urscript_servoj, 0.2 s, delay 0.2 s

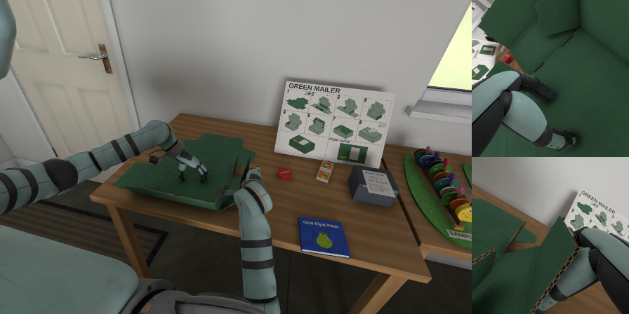R joints 26 14 -4 120 27 -78 53, 575 -174 829, 44 27 -86, 90 -15 41, 81, tips 11 -11 103, 19 89 104, 3 90 106. L joints 69 25 -36 66 99 -85 -19, 608 27 774, 0 -1 -100, -19 98 -1, 56, tips 14 -4 104, 17 -72 105, 4 -74 105. Torso joints 155. Base. Camera 42 -263 1323, 79 19 -58, 26 -97 3
servoj([0.4599, 0.2371, -0.0733, 2.0991, 0.4784, -1.3693, 0.9282]) # right
rq_move(0) # right
set_thumb([0.011, -0.011, 0.103]) # right
set_index([0.019, 0.089, 0.104]) # right
set_middle([0.003, 0.090, 0.106]) # right
servoj([1.1978, 0.4324, -0.6316, 1.1475, 1.7198, -1.4749, -0.3303]) # left
rq_move(77) # left
set_thumb([0.014, -0.004, 0.104]) # left
set_index([0.017, -0.072, 0.105]) # left
set_middle([0.004, -0.074, 0.105]) # left
set_torso([0.155])
set_base([0.000, 0.000, 0.0000])

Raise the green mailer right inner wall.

servoj([0.5549, 0.2213, -0.2627, 2.0998, 0.2005, -1.4751, 1.0093]) # right
set_thumb([0.014, -0.010, 0.104]) # right
set_index([0.018, 0.090, 0.104]) # right
set_middle([0.003, 0.089, 0.105]) # right
servoj([1.1854, 0.4259, -0.6323, 1.1302, 1.7062, -1.4602, -0.3545]) # left
set_thumb([0.013, -0.006, 0.104]) # left
set_index([0.018, -0.073, 0.106]) # left
set_torso([0.154])
set_base([0.000, 0.000, 0.0002])
